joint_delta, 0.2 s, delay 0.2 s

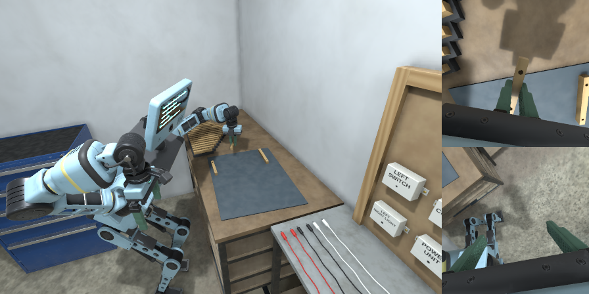R joints 66 137 1 111 144 -105 15, 272 -418 284, 0 0 -100, 0 -100 0, 110. L joints 134 63 -80 108 99 -105 127, 486 340 72, 1 0 -100, 98 -18 1, 14. Torso joints 275. Base. Camera 557 -880 759, -11 86 -50, 99 8 -8

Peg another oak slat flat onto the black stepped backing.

L486672535564510473295486 B500500500
